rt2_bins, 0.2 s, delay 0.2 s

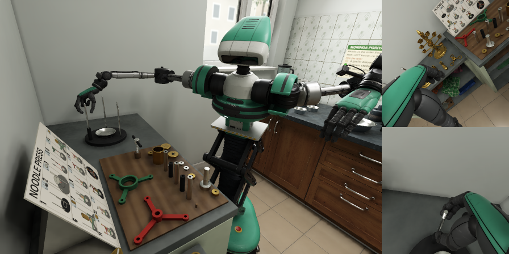R 513 -657 190, 27 31 -91, 77 -64 1, 32, tips 15 24 124, 24 70 125, 6 70 125, -10 41 65, -22 40 59. L 322 412 321, 1 0 -100, -87 50 -1, 96, tips 15 12 123, 21 -106 124, 4 -106 125, -13 -107 122, -28 -104 102. Base. Camera 1003 339 539, -77 -51 -39, -57 82 5

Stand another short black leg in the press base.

0 128 137 149 127 129 131 171 128 128 128 128 128 128 128 128 128 128 128 128 129 127 129 128 128 128 128 128 128 0 128 128 128 128 128 128 128 128 128 128 128 128 128 128 128 128 128 128
